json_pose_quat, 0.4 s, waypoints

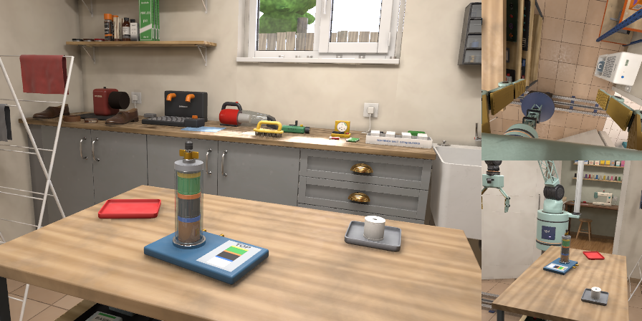R 627 -269 1130, 0 0 -100, 0 -100 0, 176. Base. Camera 1076 -431 1220, -33 92 -21, 94 34 3
{"arm": {"position": [0.627, -0.269, 1.130], "rotation": [0.002, -1.000, 0.000, -0.001], "gripper": 0.176}, "base": [0.000, 0.000, 0.000]}

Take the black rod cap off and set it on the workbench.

{"arm": {"position": [0.627, -0.268, 1.131], "rotation": [0.000, -1.000, 0.000, 0.000]}, "base": [0.001, 0.028, 0.156]}
